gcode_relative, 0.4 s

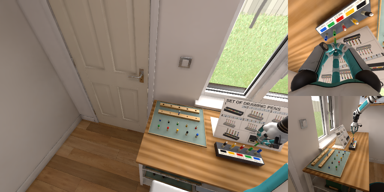R 528 -330 195, 10 1 -99, 98 15 10, 3, tips 0 -10 147, 8 -3 148, 5 7 147, -6 8 150, -10 -3 147. Base. Camera 21 208 845, 70 21 -68, 28 -96 0

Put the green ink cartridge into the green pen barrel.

G91 G1 X0.1 Y0.5 Z-8.1 A0.0 B0.0 C0.0 S0.0
M100 (ring) 0.6 -0.6 -0.9
M100 (little) -0.3 0.0 0.9
